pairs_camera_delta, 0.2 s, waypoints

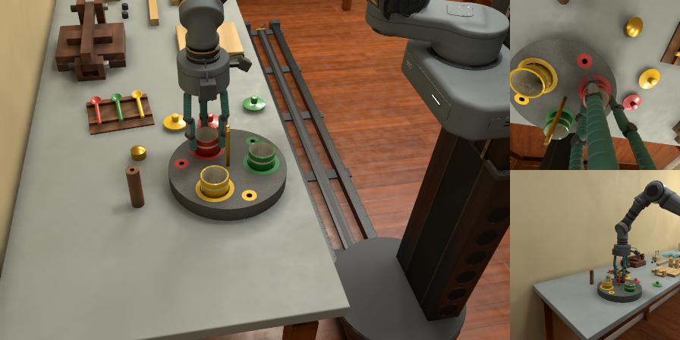R -104 -70 1101, -3 73 68, -94 -24 22, 54. Base. Camera 1647, 3 -73 -68

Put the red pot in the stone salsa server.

position x=+0 y=+1 z=+2 grip=-9
